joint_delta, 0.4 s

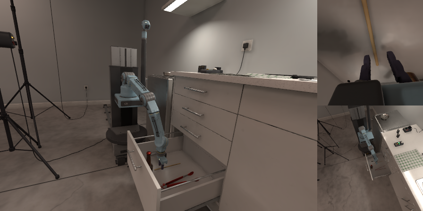R joints -8 102 10 58 -31 26 -67, 583 128 32, -1 0 -100, 100 0 -1, 36. Torso joints 309. Camera 1413 -293 738, -88 40 -25, 41 91 5

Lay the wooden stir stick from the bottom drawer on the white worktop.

R495513504477499511495500
